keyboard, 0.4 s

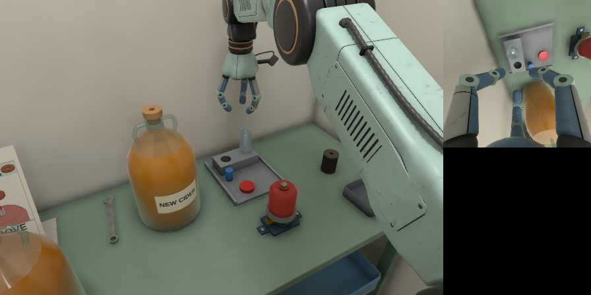R 36 405 760, -1 100 0, -26 0 -97, 47, tips 0 -31 147, 27 16 146, -27 15 147. Base. Camera 622, -2 58 81, 100 3 0

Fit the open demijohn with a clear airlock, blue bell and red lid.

> d16 f57 w14
